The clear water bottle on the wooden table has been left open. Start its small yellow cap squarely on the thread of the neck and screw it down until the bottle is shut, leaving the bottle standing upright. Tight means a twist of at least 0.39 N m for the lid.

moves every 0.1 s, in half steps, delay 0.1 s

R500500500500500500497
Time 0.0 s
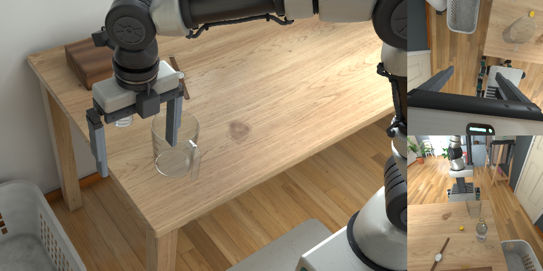C545 R484660387500600500581500558128e570570378

R498502511
R496504530502498501491
R491506562505496503500
R486508594508492507491
R481512621509490508500
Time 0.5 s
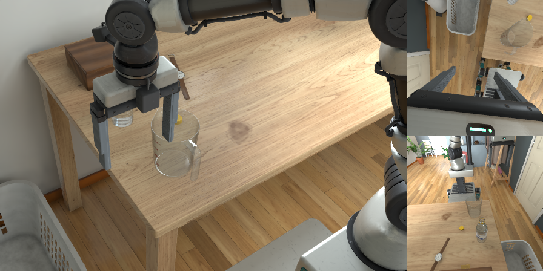C545 R484660393499600501581500559109e569570379

R479514641511490509491
R477514652511490509500
R478514654513490510492
R477514656513488510500
R477514656513488510491
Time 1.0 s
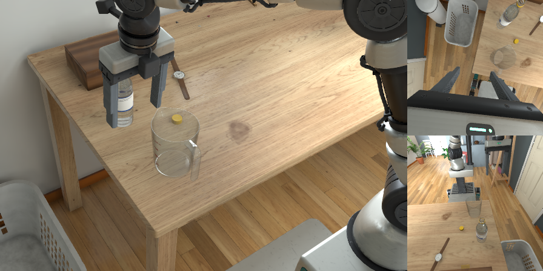C545 R479663422493599508576500565092e566573386

R477514656513488510500
R476516653512490512492
R476516653512490512500
R476514653512490512493
R476518653512488512500
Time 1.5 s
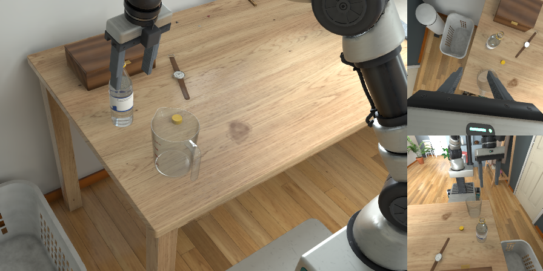C545 R474666453485598515570500571068e560579398

R472524651512490512496
R471536641510492511500
R471548627508494510500
R474552601506496506500
R480548572
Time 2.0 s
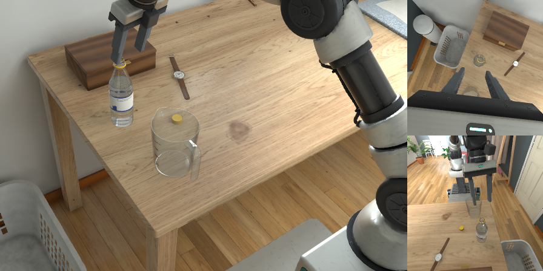C545 R468673482477595520566500575064e554592413

R484534542
R492518521
hold
hold
hold
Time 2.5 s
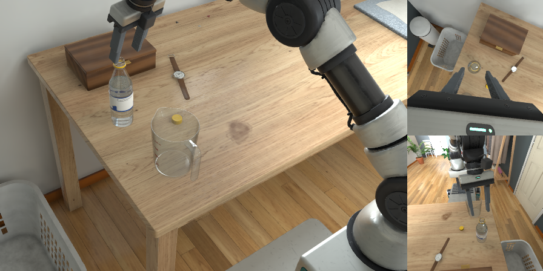C545 R466678490476595521565500576064e550600420

R493512503
R487526506
R481544512
R477554514
R479556515
R480554514
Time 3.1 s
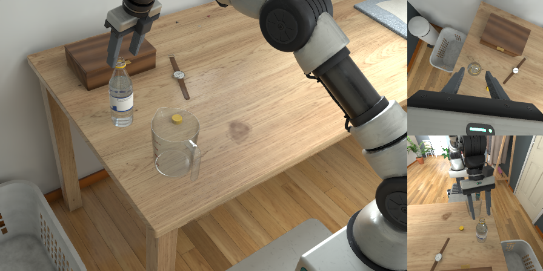C545 R464684491476595521565500576064e548605421

R484548511
R488540509
R491524507
hold
R499504502
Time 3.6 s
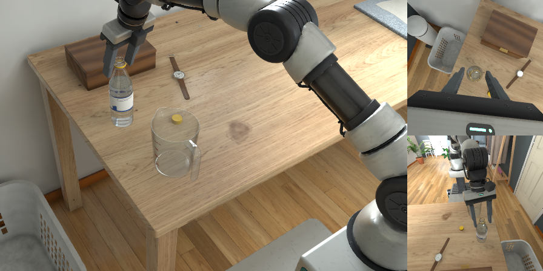C545 R460693494476595521565500576064e544612424

R500502500500500500460
R500502500500500500460
R500500500500500500460
R500500500500500500460
hold
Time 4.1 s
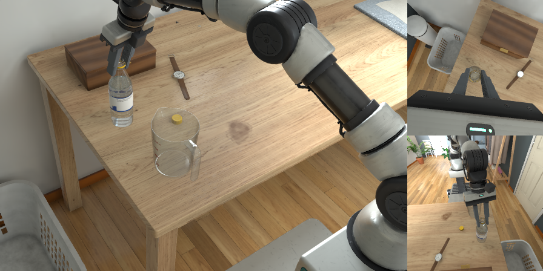C545 R460694494476595521565500576033e544613424

hold
hold
hold
R500496500
R500492500
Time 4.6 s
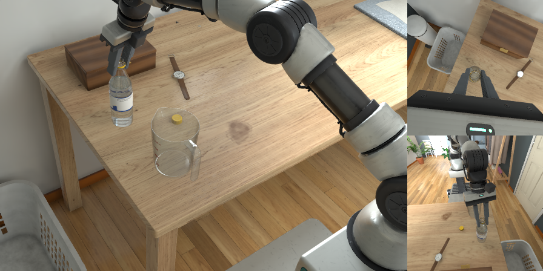C545 R460694494477595521565499576032e544613424

R501486498
R505482496
R509482493
R514486488
R520488482
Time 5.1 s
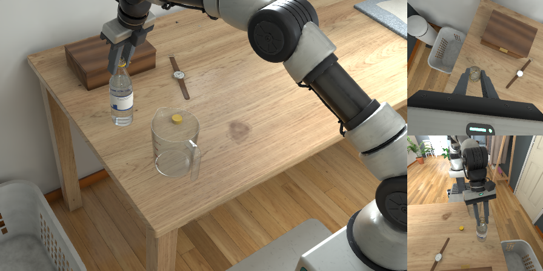C545 R461692493476595521565500576032e545611423

R527490479
R533492473
R537494469
R542496465
R542496465
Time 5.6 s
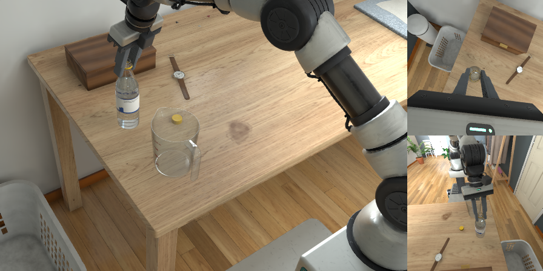C545 R466691489476595521565500576032e549602420

R538498467
R534500471
R529502475
R523504481
R515506486
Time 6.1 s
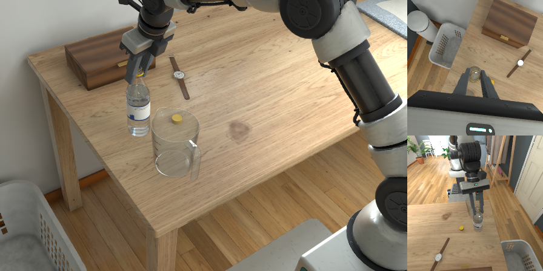C545 R473691483476595521565500576032e555593416

R511508490
R506508494
R504506498
R501504498
R500504500
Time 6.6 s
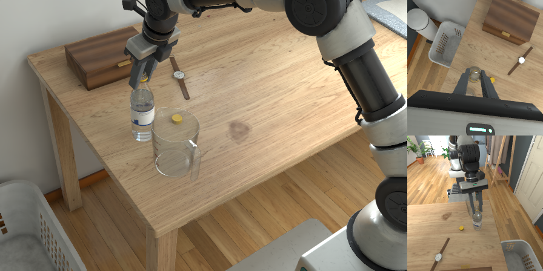C545 R476693481476595521565500576032e556591415

hold
R500502500500500500524
hold
hold
hold
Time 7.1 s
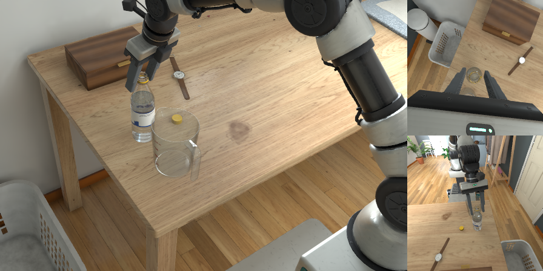C545 R476693481476595521565500576056e556592415

hold
hold
hold
hold
R500480500
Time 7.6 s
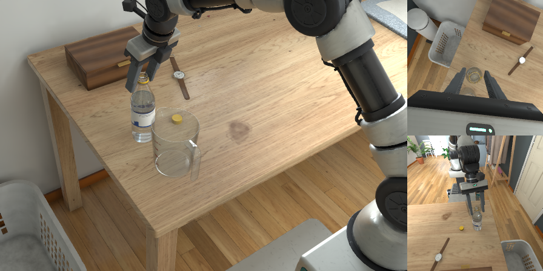C545 R476694481476595521565500576056e555592415

R501456498
R503420499500498500500
R507396500498492499500
R521396508495468492500
R536412517491442488500
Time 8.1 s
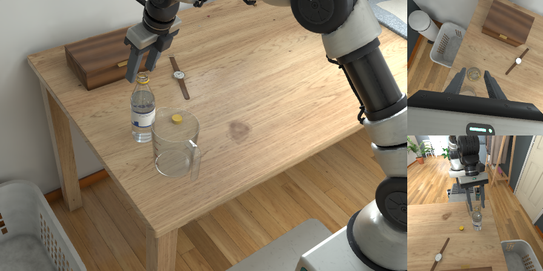C545 R476683480476595520564500577056e558589413

R552444526489418479500
R560470531490404478500
R565486532492398474500
R567492536496398472500
R565494536500402472500
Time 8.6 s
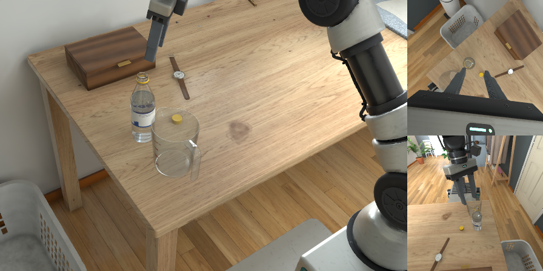C545 R487671486484599502509499600056e562596426

R558496535503410476500
R548496529504428481500
R534498521504446486500
R521498512503468490500
hold
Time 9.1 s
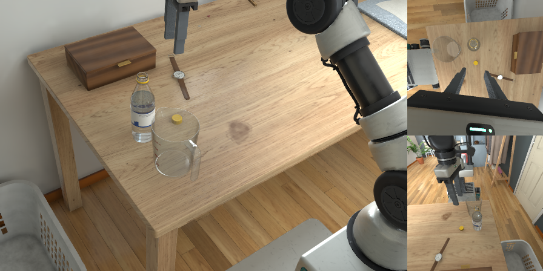C545 R497670492498600499458500591056e560602430

hold
hold
hold
R502520501
R505542503
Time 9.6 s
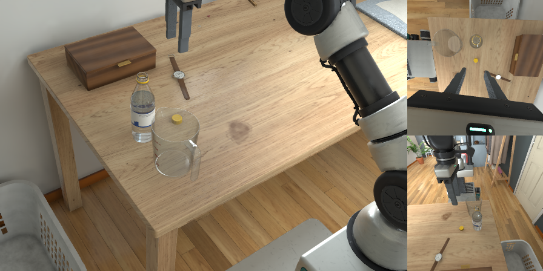C545 R498670493501600500452500588056e560603431

R509576508
R514602511
R516628512
R516642512
R514650508
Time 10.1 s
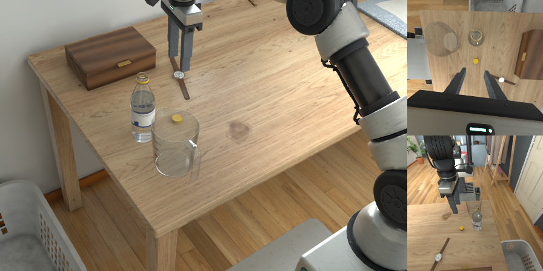C545 R500688494501600500452501588056e561604433

R509650505
R505648503
R502640501
R502622501
R501606498
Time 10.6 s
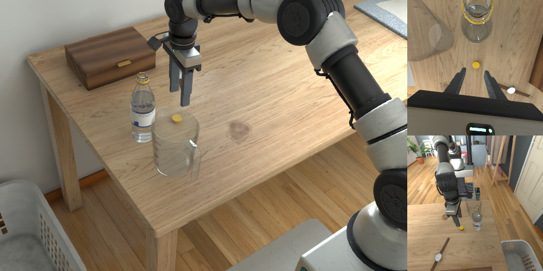C545 R502718495501600499452501588056e560613438

R500584500
R500564500
R500540500
hold
hold
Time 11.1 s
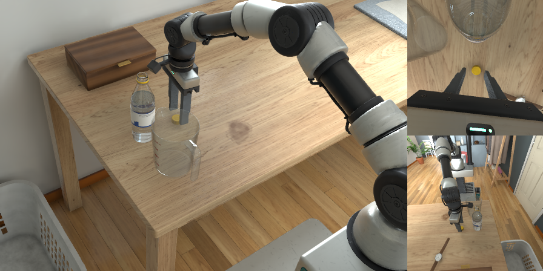C545 R502733495501600500452501588056e557622441

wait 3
R498504499
R497508501
R496512500
R496512500
R497514498
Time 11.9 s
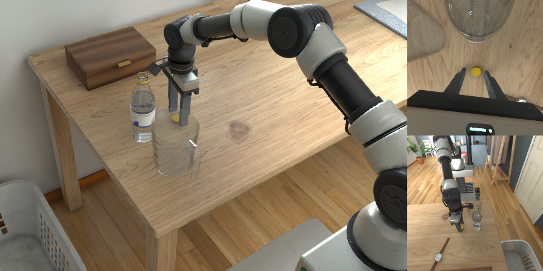C545 R501735495501600500452500588056e557623441

R498516499
R500516500
R500516500
R500514500
R500514500
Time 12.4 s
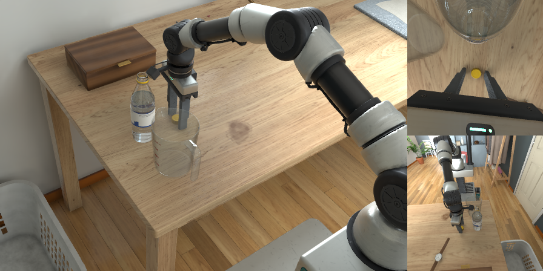C545 R501738495501600500452501588056e556625441

R500500500
hold
hold
hold
hold
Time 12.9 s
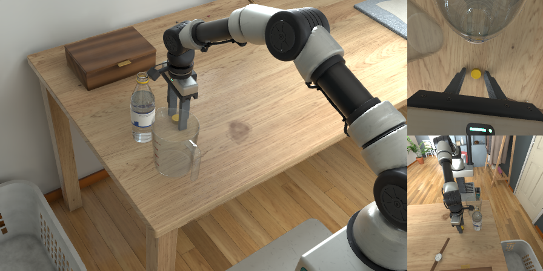C545 R501738495500600500452500588056e556625441

hold
R500496500
R500494500500500500460
R500494500500500500460
R500496500500500500460
R500498500500500500468
R500500500
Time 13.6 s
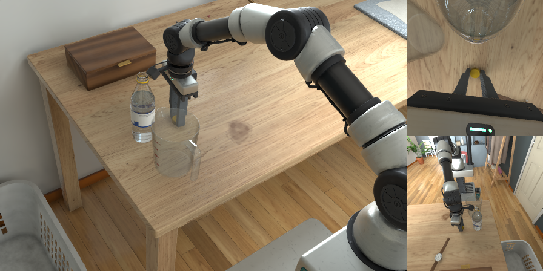C545 R501737495501600500452500588031e556624441

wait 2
R500480500500498500500
R500454500500496500500
R500414500500488500500
R500384500500476500500
R500360500500460500500
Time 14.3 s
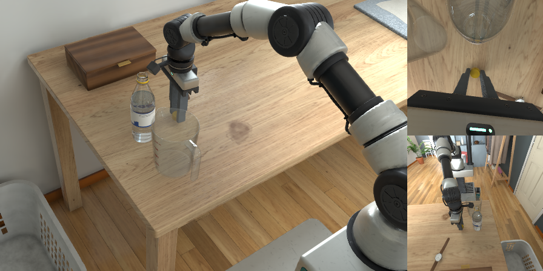C545 R501731495500600500450500587031e557620440

R500346500500446500500
R502340501498440499500
R499338497498438499500
R496340495498436499500
R485344486500430500500
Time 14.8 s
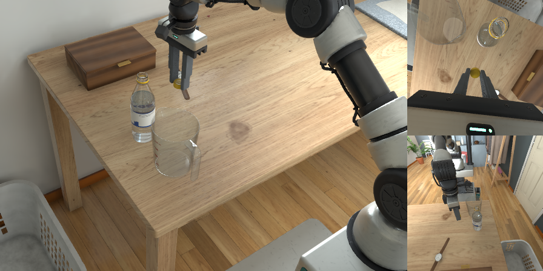C545 R501701495500600500423500564031e563607436

R455370466500422500500
R424402440498416499500
R402444425498418499500
R398478421498426499500
R418504435500444500500
